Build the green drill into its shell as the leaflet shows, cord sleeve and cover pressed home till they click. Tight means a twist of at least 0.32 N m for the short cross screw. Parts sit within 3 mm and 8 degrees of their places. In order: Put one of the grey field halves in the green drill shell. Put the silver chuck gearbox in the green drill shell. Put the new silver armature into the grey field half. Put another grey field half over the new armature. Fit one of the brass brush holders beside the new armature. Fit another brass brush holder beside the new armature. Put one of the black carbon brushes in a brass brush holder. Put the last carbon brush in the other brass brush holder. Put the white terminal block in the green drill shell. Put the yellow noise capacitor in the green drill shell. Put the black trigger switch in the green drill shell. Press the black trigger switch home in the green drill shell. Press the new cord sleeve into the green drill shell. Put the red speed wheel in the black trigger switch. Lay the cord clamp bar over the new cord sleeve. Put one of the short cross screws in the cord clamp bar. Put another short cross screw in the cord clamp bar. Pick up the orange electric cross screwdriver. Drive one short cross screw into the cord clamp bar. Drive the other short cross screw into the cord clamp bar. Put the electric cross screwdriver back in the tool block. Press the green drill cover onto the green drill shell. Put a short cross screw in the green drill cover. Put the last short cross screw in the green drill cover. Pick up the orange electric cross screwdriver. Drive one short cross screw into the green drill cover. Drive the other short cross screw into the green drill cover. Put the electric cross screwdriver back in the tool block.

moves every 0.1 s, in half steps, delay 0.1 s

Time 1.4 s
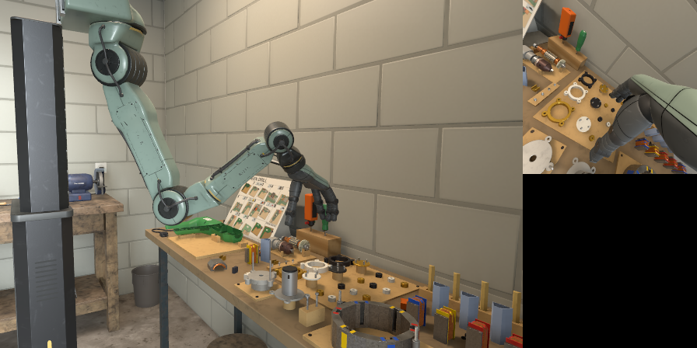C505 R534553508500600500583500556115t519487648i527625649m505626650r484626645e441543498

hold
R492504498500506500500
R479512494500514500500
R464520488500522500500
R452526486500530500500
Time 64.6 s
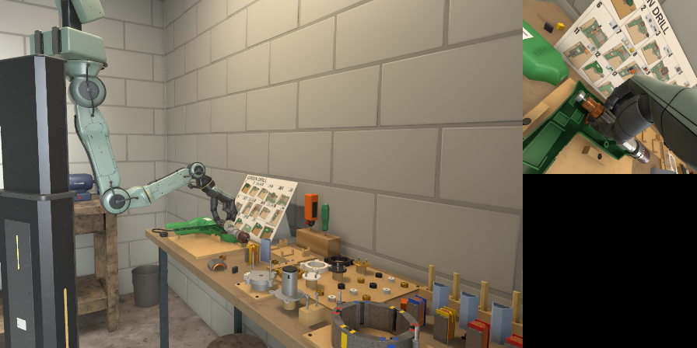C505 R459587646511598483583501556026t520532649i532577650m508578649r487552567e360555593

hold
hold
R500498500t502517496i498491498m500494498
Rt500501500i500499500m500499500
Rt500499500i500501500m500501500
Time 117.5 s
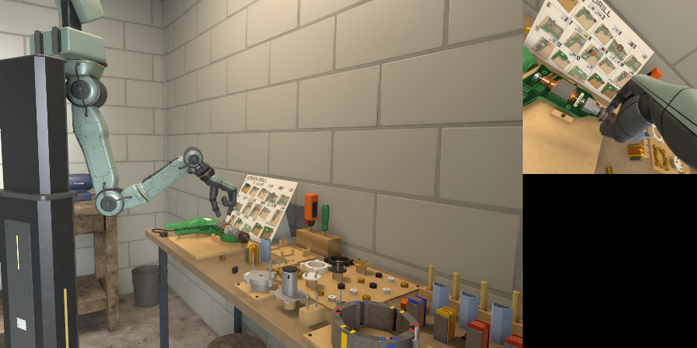C505 R462570611505600498589496545013t520534648i521579650m508552589r487548579e360556584

R504516462494536499500
R502518462494536499500
R504518462494536499500
R503518464496534499500
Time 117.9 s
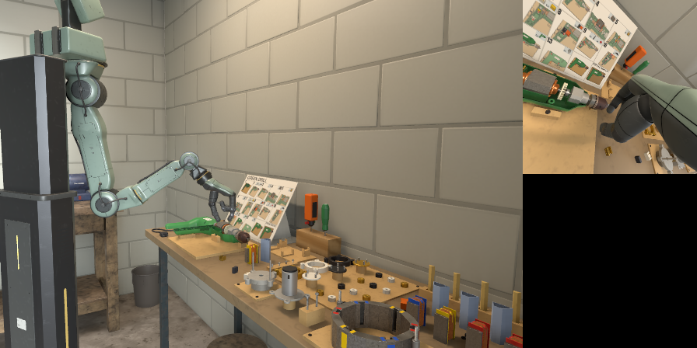C505 R463574602505600493598496518013t520534648i521579650m508552589r487548579e356556584

R503518464496534499500
R504518462494536501500
R504516462494536501500
R504516462494536501500
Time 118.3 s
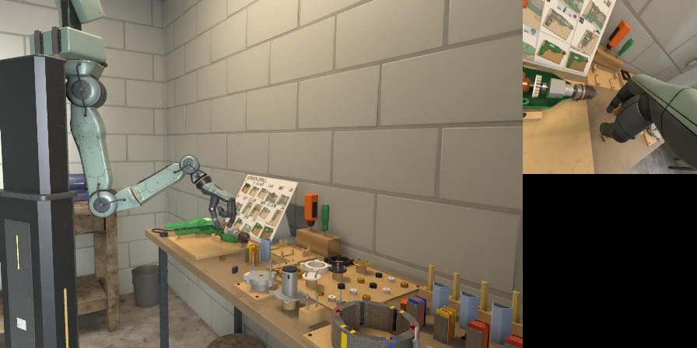C505 R464578594503599489600496491013t520534648i521579650m508552589r487548579e355557584

R504518462494536501500
R506518462496536501500
R506516462496536501500
R503516464495534503500
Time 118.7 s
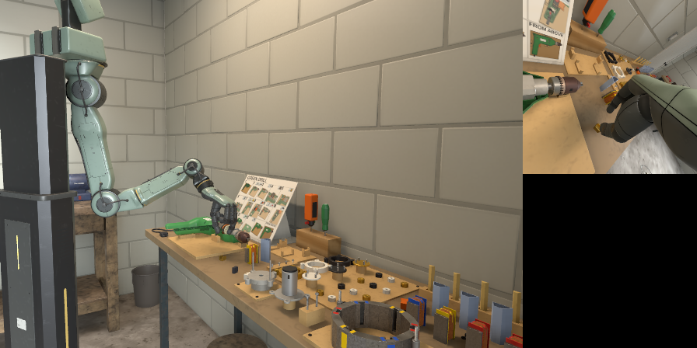C505 R465582585498599486593496463013t520534648i521579650m508552589r487548579e357556584

R502514470495528503500
R503510478496520501500
R500504490498510500500
R500500498
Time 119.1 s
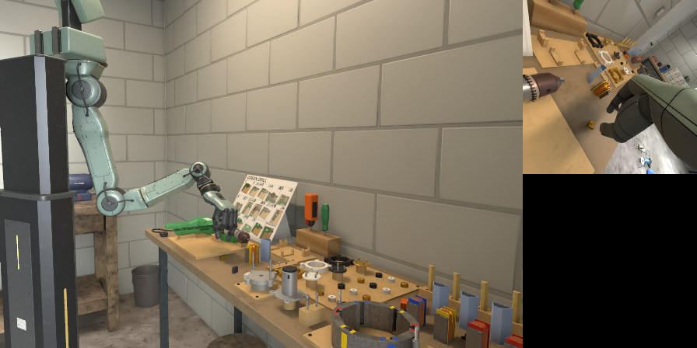C505 R465585578493598484583496444013t520534648i521579650m508552589r487548579e361555585

R500500500
hold
hold
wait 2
R500512500
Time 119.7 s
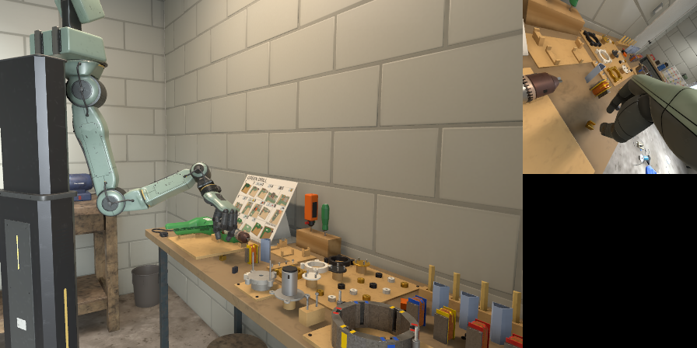C505 R465585578494598484582496443013t520534648i521579650m508552589r487548579e361555585

R502526500
R502546498500498502500
R500560498
R500556500
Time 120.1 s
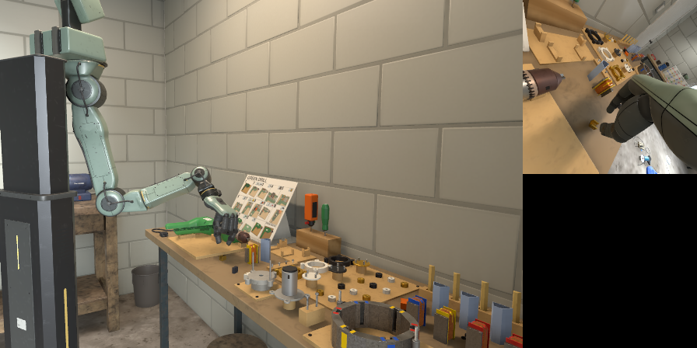C505 R466591577493598484583497444013t520534648i521579650m508552589r487548579e360556585

R500544500
R500532500
R500522500
R500510500
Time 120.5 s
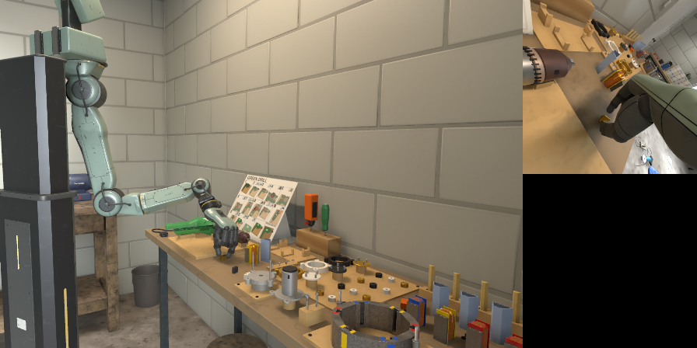C505 R466601577493598484583497444013t520534648i521579650m508552589r487548579e358556584

hold
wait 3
Rt500502500i500499500
Rt500504500i500497500
hold
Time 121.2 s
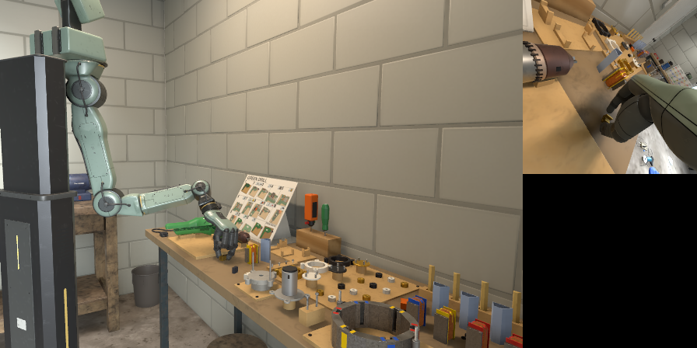C505 R466603577493598484583497444012t520534648i521579650m508552589r487548579e358556584

Rt500503500i500497500
Rt500503500i500497500
Ri500497500
Rt500503500i500497500
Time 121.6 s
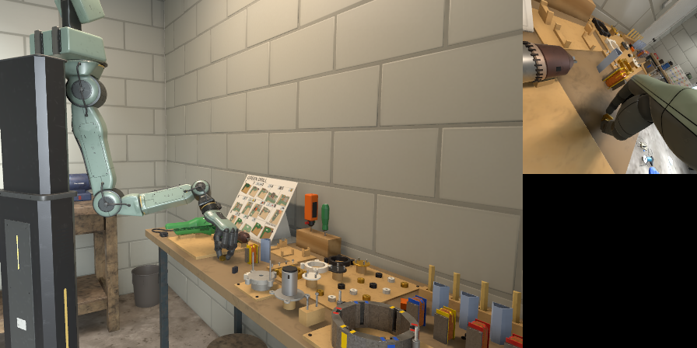C505 R466603577493598484583497444006t520539648i521575650m508552589r487548579e358556584

Rt499503500i500497500
Rt500499500i500501500
Rt500503499i500497499m500500499r500500499
Rt501507498i501492498m500500496r500500497
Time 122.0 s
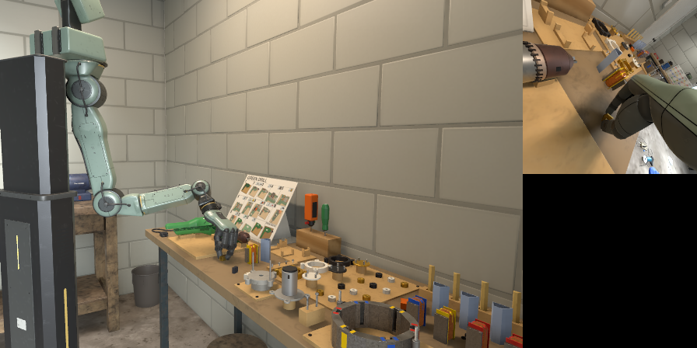C505 R466603577493598484583497444005t519539649i521574650m508552589r487548579e358556584

Rt501510497i502490497r500500496
Rm500500496
Rt501510497i501491497m500500496r500500497
Rm500500496r500500497
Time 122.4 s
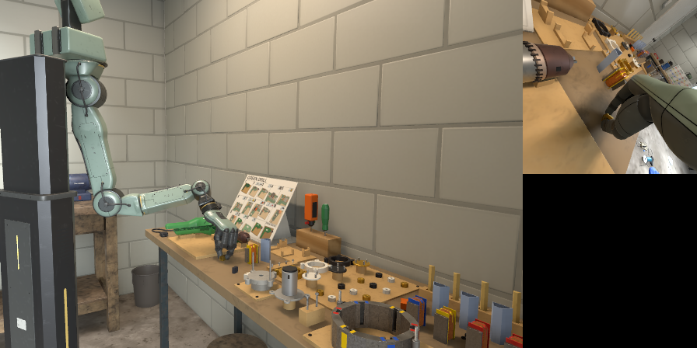C505 R466603577493598484583497444002t520541648i522572649m508553585r487548575e358556584

Rm500500496r500500497
Rm500500496r500501497
R500492502500498500500m500500496r500501497
R499478506500494500500
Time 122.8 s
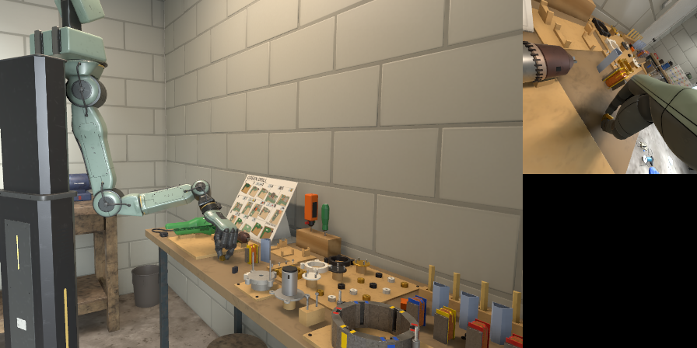C505 R466603577493598484583497444002t520541648i521572649m508553579r487549571e358556584

R495470513500486500500m500501497r500501497
R491474525500474500500
R489478534500466500500
R488478536500464500500r499502499
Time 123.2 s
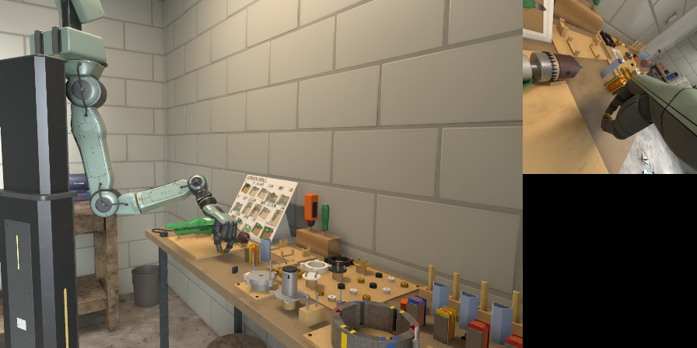C505 R465597581495598482590497457003t520541648i521572649m508554576r487550568e356556584

R490478537500464500500
R490480537500464500500
R491480535502464500500
R489480534502464500500
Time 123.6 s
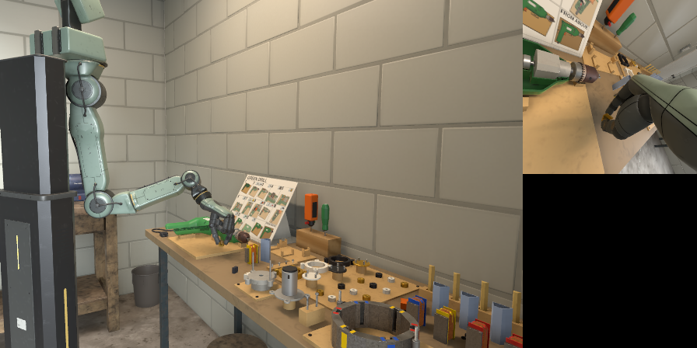C505 R463592590501598481599496484003t520541648i521572649m508554576r486552567e350557583

R489480534502464500500
R489480534500464500500
R489480534500464500500
R489480534502464500500
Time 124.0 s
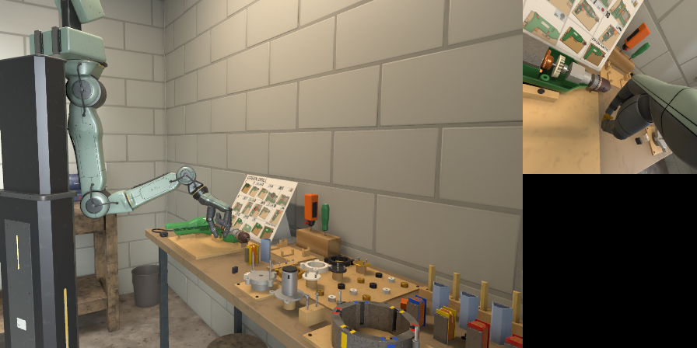C505 R460588598506598482599496512003t520541648i521572649m508554576r486552567e347557583

R491482535502464502500
R491482535502462502500
R491484535502462500500
R489486534502464500500
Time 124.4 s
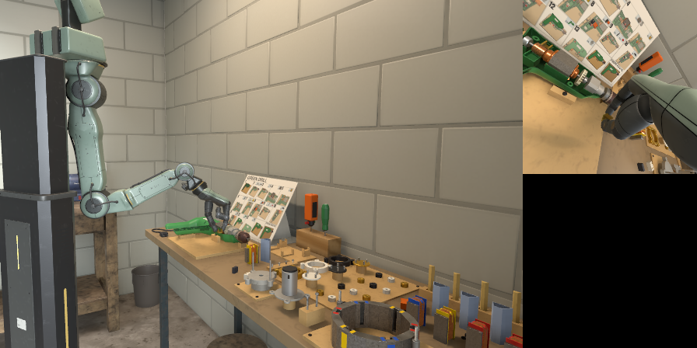C505 R458583605510598485592497540003t520541648i521572649m508554576r486552567e347557582

R489486534500464500500
R491488535500464500500
R491490535502464502500
R491490535502464502500
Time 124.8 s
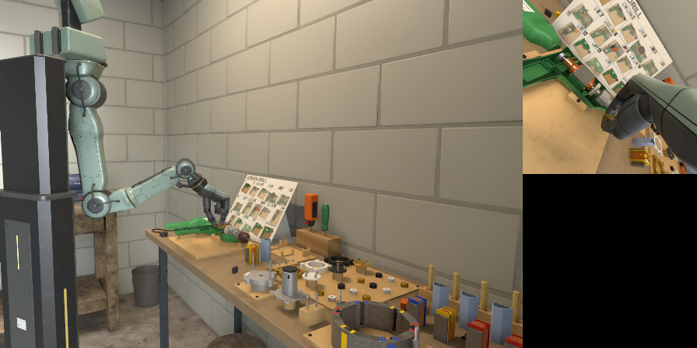C505 R456581614514598488577497564003t520541648i521572649m508554576r486552567e349557583

R491490533502464500500
R489492532502464500500
R489494534500464500500
R491494535500464502500
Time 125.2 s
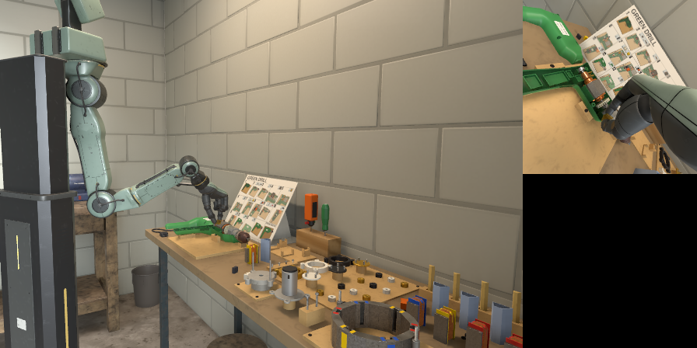C505 R454579621517598492556497583003t520541648i521572649m508554576r486552567e353557583

R491496535502464502500
R491496533502464500500
R491498533500464500500
R491498535500464502500
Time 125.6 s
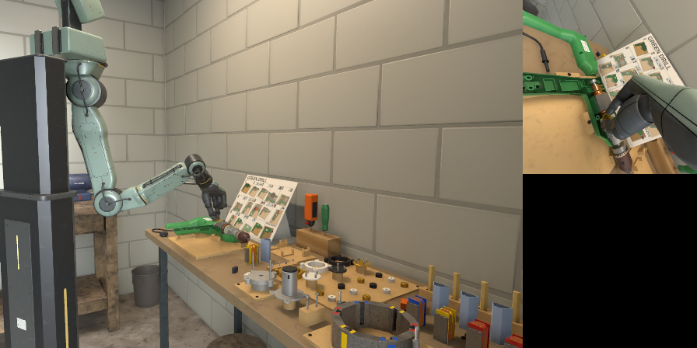C505 R452578629518598497531497595003t520541648i521572649m508554576r486552567e359556585

R490498537502464502500
R491500535502464502500
R491502533500464500500
R491500535500464500500
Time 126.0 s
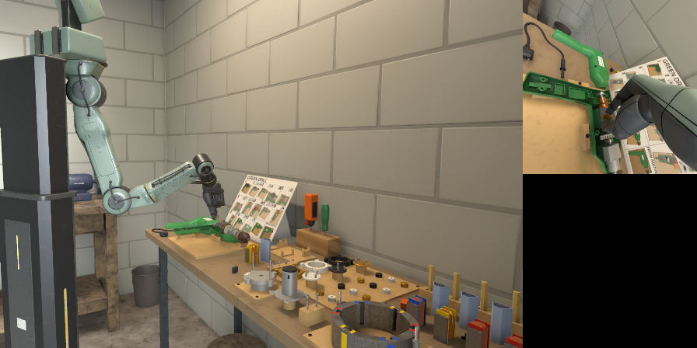C505 R450578637518598502503497600003t520541648i521572649m508554576r486552567e366554587

R489500534500464502500
R491500533502464502500
R493500535502464500500
R491502535500464500500
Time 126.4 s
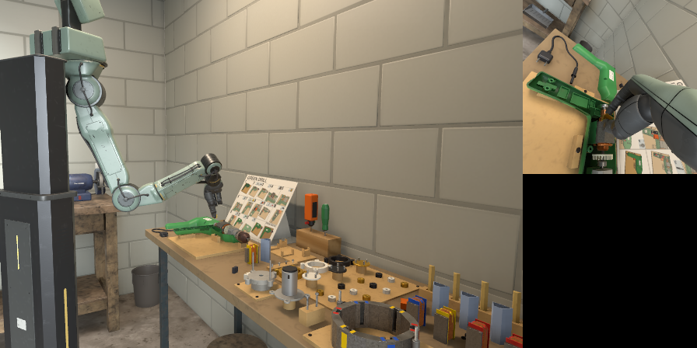C505 R447578645516598507475497597003t520541648i521572649m508554576r486552567e373552590

R491510533500464500500
R492526529500468500500
R493536523500476502500
R498538512
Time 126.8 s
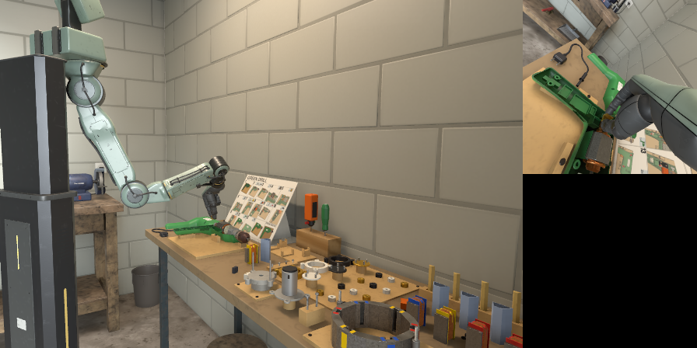C505 R445582652514598511451497587003t520541648i521572649m508554576r486552567e379550594

R500528502502498500500
R498512498
hold
hold
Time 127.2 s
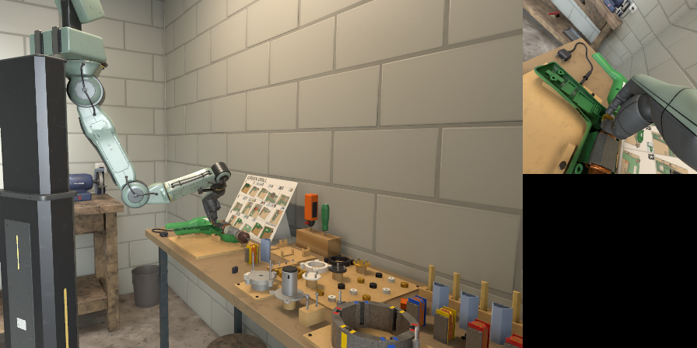C505 R445587653513598512449497586003t520541648i521572649m508554576r486552567e379549595

hold
hold
R500500500
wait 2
R500504502493502494500
